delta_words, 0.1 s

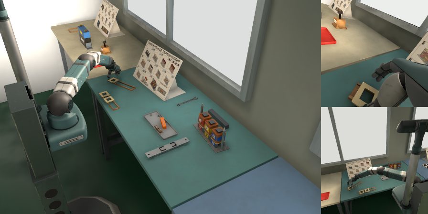R -363 1091 1901, -28 94 19, 57 0 82, 70, tips 15 4 124, 23 89 126, 6 89 125. Base. Camera 1994, 0 59 81, 100 1 0

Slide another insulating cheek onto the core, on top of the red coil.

R near 1 tipaway 0t500500500i500500500m500500500 B500500500
